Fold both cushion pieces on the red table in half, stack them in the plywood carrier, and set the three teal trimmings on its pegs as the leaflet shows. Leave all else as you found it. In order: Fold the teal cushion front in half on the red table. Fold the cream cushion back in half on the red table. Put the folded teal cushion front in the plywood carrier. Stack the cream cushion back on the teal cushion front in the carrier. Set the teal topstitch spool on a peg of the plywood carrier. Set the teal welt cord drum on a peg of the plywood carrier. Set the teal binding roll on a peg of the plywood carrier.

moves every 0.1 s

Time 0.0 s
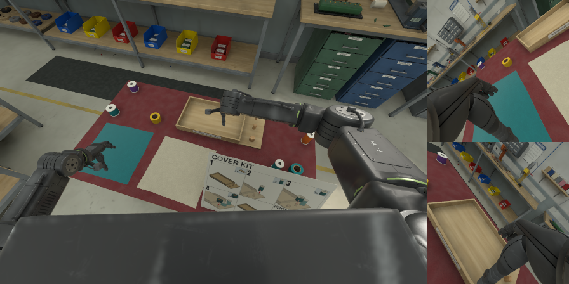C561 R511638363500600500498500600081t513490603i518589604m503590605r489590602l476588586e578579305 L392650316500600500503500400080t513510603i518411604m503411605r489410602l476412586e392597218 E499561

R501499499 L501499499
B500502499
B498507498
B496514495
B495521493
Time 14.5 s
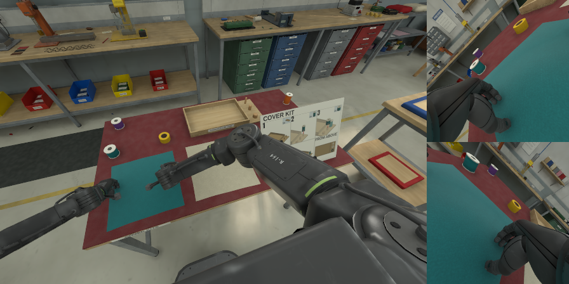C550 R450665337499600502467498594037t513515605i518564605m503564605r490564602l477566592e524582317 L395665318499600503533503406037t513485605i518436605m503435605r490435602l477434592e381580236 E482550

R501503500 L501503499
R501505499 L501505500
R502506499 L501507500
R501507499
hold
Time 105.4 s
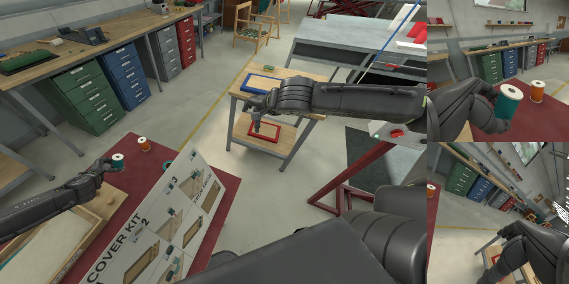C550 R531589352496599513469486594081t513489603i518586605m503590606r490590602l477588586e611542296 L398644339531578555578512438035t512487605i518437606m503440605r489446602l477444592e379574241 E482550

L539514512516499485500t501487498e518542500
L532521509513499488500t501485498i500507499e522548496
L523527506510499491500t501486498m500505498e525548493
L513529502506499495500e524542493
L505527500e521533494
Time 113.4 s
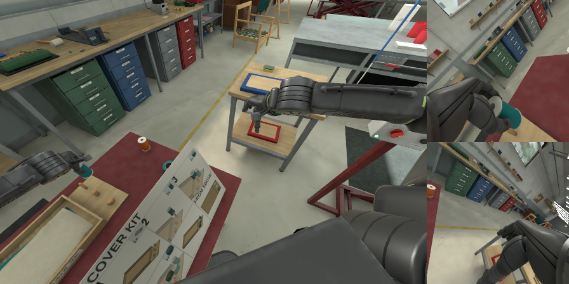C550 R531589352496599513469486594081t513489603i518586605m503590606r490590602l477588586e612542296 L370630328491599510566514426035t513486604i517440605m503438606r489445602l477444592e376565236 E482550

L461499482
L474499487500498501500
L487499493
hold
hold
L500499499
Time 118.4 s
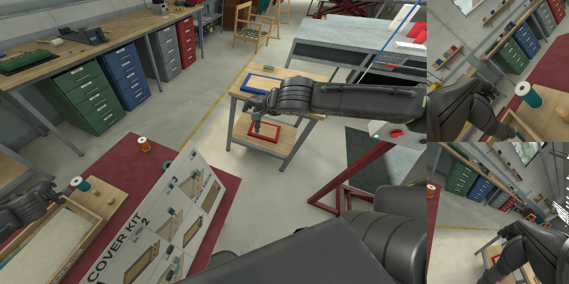C550 R531589352496599514469486594081t513489603i518586605m503590606r490590602l477588586e611542296 L357640304481597516571525434065t513500605i518422605m503422606r489421603l476421590e374565217 E482550

L499501483503499502500l500497499
L500500492
hold
hold
hold
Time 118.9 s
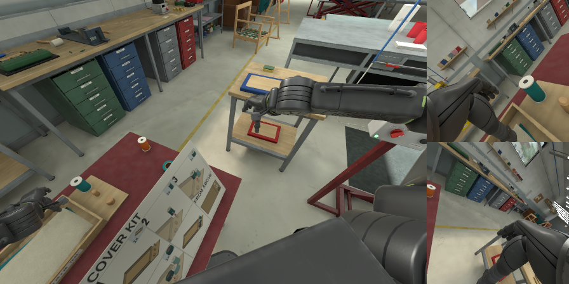C550 R531589352496599513469486594081t513489603i518586605m503590606r490590602l477588586e611542296 L356641300479596518571528436072t513503605i518418605m503419606r489418603l476418589e373564213 E482550

B499503506
B497508515
B495514527
B493519537
B491524547
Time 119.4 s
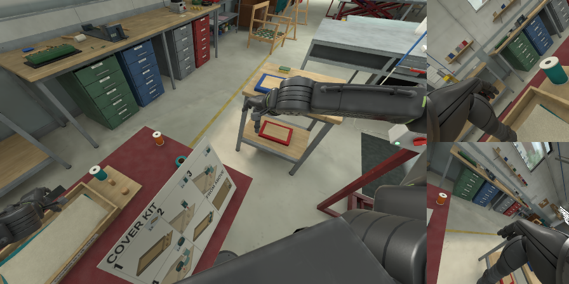C550 R531589351495599513469486594081t513489603i518586605m503590606r490590602l477588586e613542294 L356640300479596518571528436072t513503605i518418605m503419606r489418603l476418589e374564216 E482550

B489528556
B487531564
B486534569
B485536573
B484538576
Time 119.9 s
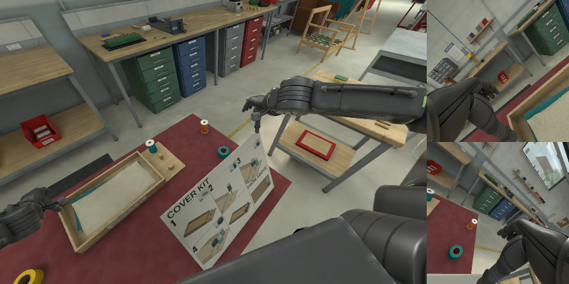C550 R531589351496599513469486594081t513489603i518586605m503590606r490590602l477588586e615542294 L356641300479596518571528436072t513503605i518418605m503419606r489418603l476418589e375564218 E482550

B484538578
B484538578
B485537576
B485535571
B487533566
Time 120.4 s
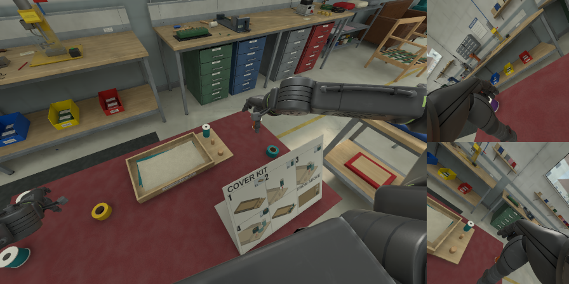C550 R531589352496599513469486594081t513489603i518586605m503590606r490590602l477588586e616542294 L357641300480596518571527436072t513503605i518418605m503419606r489418603l476418589e376564218 E482550

B488530560
B490526552
B492521542
B494516532
B496510521
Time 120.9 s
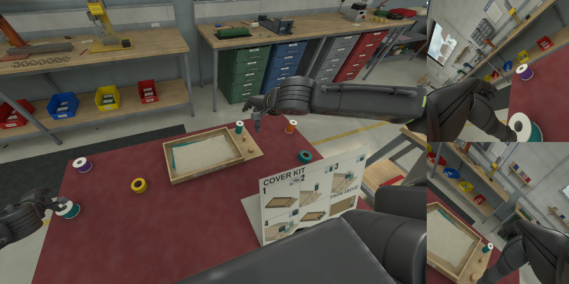C550 R532589352496599514469486594081t513489603i518586605m503590606r490590602l477588586e614542296 L357641300480596519571527436072t513503605i518418605m503419606r489418603l476418589e375564216 E482550

B498505510
hold
hold
hold
hold
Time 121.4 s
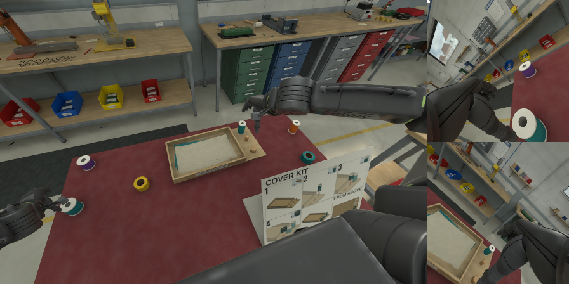C550 R531589352496599513469486594081t513489603i518586605m503590606r490590602l477588586e611542296 L356641300479596518571528436072t513503605i518418605m503419606r489418603l476418589e373564213 E482550

hold
L502508500
L505516502500501500500
L507527504500502500500
L508533504
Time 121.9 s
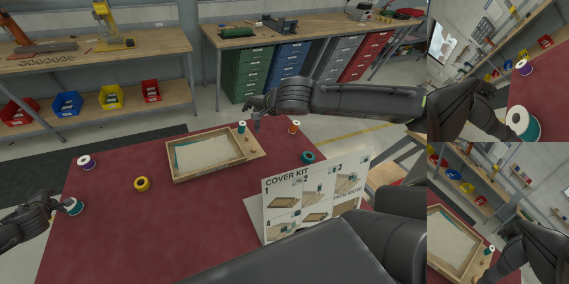C550 R531589352496599513469486594081t513489603i518586605m503590606r490590602l477588586e611542296 L358647301480596519571527435072t513503605i518418605m503419606r489418603l476418589e374566216 E482550

L506534503
L504532501
L502527499
L501522499
L501514499
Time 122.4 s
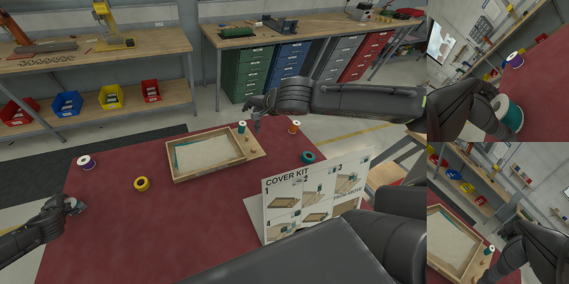C550 R531589352496599513469486594081t513489603i518586605m503590606r490590602l477588586e611542296 L359658302480596519570527434072t513503605i518418605m503419606r489418603l476418589e376574221 E482550

hold
hold
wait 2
Lt500496500i500505500m500504500r500504499l500505502
Lt500490500i500511500m500510500r500510499l500510503
Lt500489500i500511500m500511500r500511500l500510502
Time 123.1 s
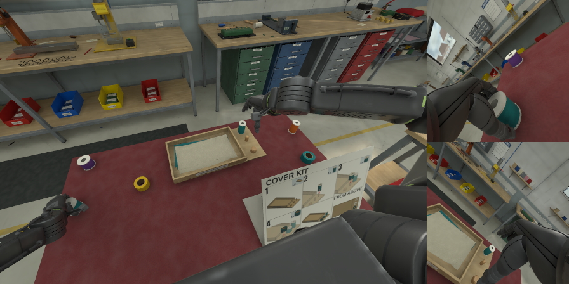C550 R531589352496599513469486594081t513489603i518586605m503590606r490590602l477588586e611542296 L359660302480596519570527434059t513497605i518426606m503425606r489425602l477425591e376575221 E482550

Lt500490500i500511500m500511500r500512500l500508501
Lt500492500i500499500m500505500r500505500l500505500
Lt500499500i499500500m500500499r500504500
Lt500494500i499503500m500500499
Lt500490500i500507500m500503499
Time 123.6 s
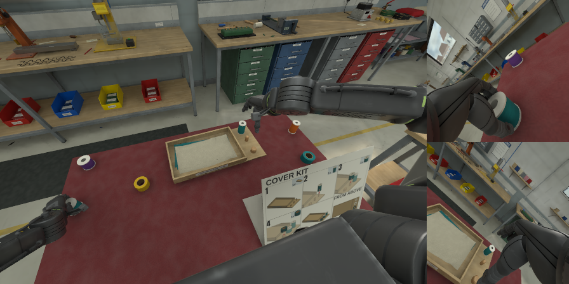C550 R531589352496599513469486594081t513489603i518586605m503590606r490590602l477588586e611542296 L359660302480596519570527434052t513494605i517429606m503429605r489433602l477432592e376575221 E482550

hold
Lt500489499m500505499r500501500l500501500
Li500507499r500502500l500502500
Lm500505499
Lt501489499i499508500m500506500r500503500l500502500
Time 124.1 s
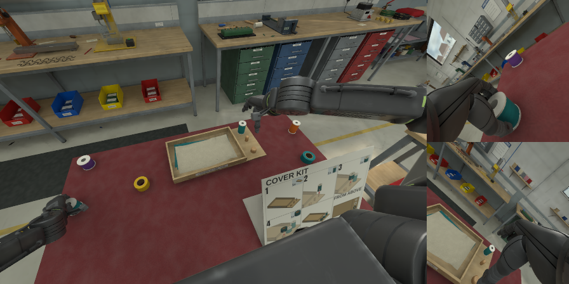C550 R531589352496599513469486594081t513489603i518586605m503590606r490590602l477588586e611542296 L359660302480596519570527434049t512492605i518431605m503430605r489435602l477433592e376575221 E482550

Lt501488499i499507500l500502500
L501498499
L501491499
L500481500
L500467500
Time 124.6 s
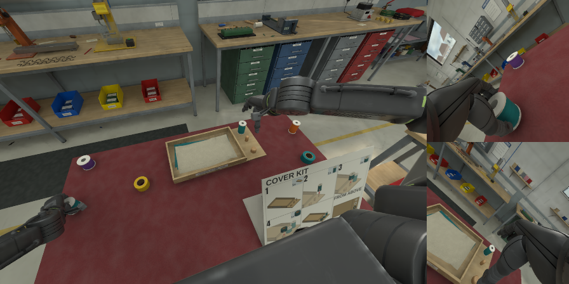C550 R531589352496599513469486594081t513489603i518586605m503590606r490590602l477588586e611542296 L359657302480596519570527434047t513491605i517431606m503432606r489437602l477435592e376574220 E482550

L500456499
L501448499
L504447499
L516457501500496500500
L529471503500493500500e499495506
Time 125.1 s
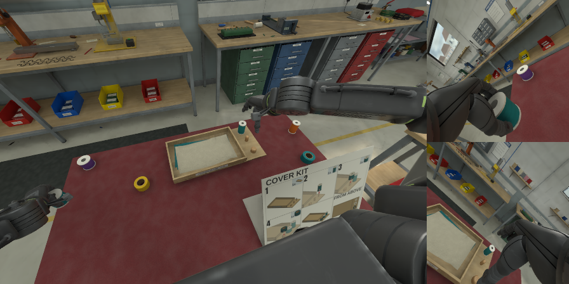C550 R531589352496599514469486594081t513489603i518586605m503590606r490590602l477588586e611542296 L362637302479596518572528436047t513491605i517431606m503432606r489437602l477435592e374565214 E482550

L534486505500491500500e500503515
L530495505500492500500
L519499503
L509500500
hold
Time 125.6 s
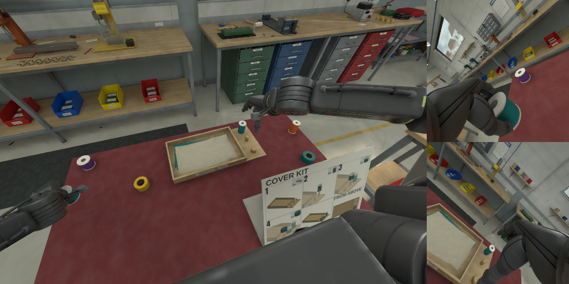C550 R531589352496599513469486594081t513489603i518586605m503590606r490590602l477588586e611542296 L371635304478596516577528442047t513491605i517431606m503432606r489437602l477435592e374566218 E482550

hold
hold
hold
Lt499488499i500507499l500501500
hold
B501496494
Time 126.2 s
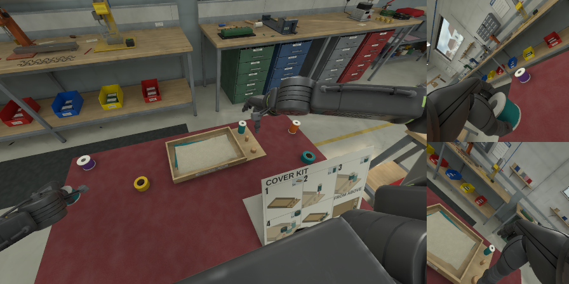C550 R531589352496599513469486594081t513489603i518586605m503590606r490590602l477588586e611542296 L371635304478596516577527442047t512491605i517432605m503432605r489437602l477436592e374566218 E482550

B503490484
B506483473
B508476462
B510469452
B511464443
